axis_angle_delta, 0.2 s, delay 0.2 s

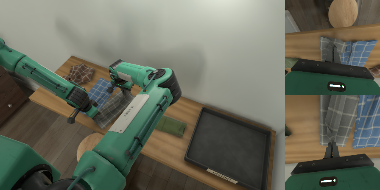R 687 -94 56, 11 -4 -99, 7 100 -3, 3. L 496 -10 58, 18 -14 -97, 43 90 -5, 3. Base. Camera 85 -393 927, 57 18 -80, 31 -95 0

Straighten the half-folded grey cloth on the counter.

right position: -0.3 -1.8 2.4; rotation: -0.21 -0.05 -0.98 15.7; gripper: 0.6
left position: -0.7 -1.3 2.4; rotation: -0.89 0.45 0.02 6.0; gripper: 0.6
base: 0.0 0.0 0.0
